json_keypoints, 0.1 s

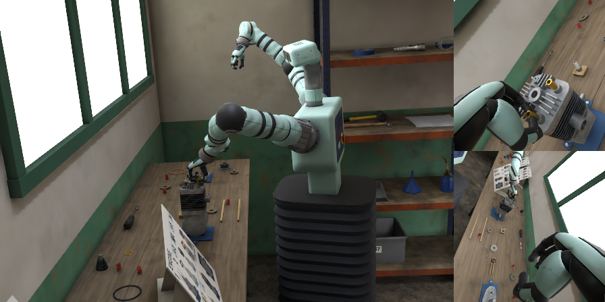R 440 -438 551, 8 -3 -100, 34 94 0, 12, tips 14 22 91, 14 57 92, 6 36 63. L 413 237 223, 0 0 -100, -100 5 0, 1, tips 15 -29 90, 15 -48 92, 5 -37 55. Base. Camera -304 1953 886, 31 -91 -28, -95 -31 -7
{"right": {"points": [430.2, -434.9, 670.6, 434.8, -453.2, 551.1, 445.6, -423.5, 551.1], "thumb": [14.4, 22.3, 90.8], "index": [14.3, 56.7, 91.8], "middle": [5.6, 36.3, 62.6]}, "left": {"points": [412.8, 237.5, 343.1, 402.5, 237.9, 223.1, 423.4, 236.8, 223.1], "thumb": [15.4, -29.2, 90.2], "index": [15.2, -48.4, 91.8], "middle": [5.4, -37.2, 54.9]}, "base": [0.0, 0.0, 0.000]}

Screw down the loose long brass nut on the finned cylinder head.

{"right": {"points": [430.4, -434.8, 670.6, 435.0, -453.1, 551.0, 445.8, -423.3, 551.1], "thumb": [14.7, 21.5, 90.4], "middle": [5.7, 36.3, 61.8]}, "left": {"points": [412.4, 237.4, 344.3, 402.4, 237.6, 224.3, 422.4, 237.1, 224.3], "middle": [5.4, -36.8, 55.0]}, "base": [0.1, -0.1, 0.000]}
